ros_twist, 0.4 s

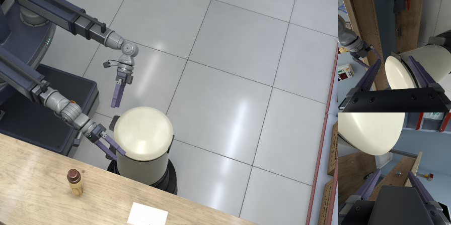R 664 -354 821, 87 -25 -42, 43 -2 90, 80. L 565 -138 796, 6 -85 -52, -3 52 -85, 80. Camera 946 -926 2340, -9 47 -88, 94 32 8

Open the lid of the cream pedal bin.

right_twist: {linear: {x: 0.000, y: 0.000, z: 0.000}, angular: {x: 0.00, y: 0.00, z: 0.00}}
right_gripper: {position: 0.080}
left_twist: {linear: {x: 0.010, y: -0.049, z: -0.042}, angular: {x: 0.21, y: 0.03, z: 0.00}}
left_gripper: {position: 0.080}
